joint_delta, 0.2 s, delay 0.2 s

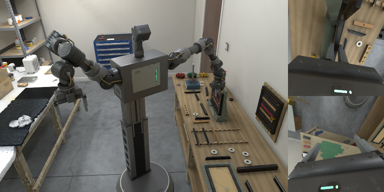R joints -5 140 7 97 -81 49 107, 378 -538 1450, 0 0 -100, 0 100 0, 110. L joints 42 105 -118 81 -5 28 -128, 95 756 991, 18 -10 -98, -49 -87 0, 13. Torso joints 937. Base. Camera 1284 -655 2001, -76 42 -49, 50 86 -5

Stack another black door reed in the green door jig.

R500500499499500500499500 L499501502502499499500516 B500500500
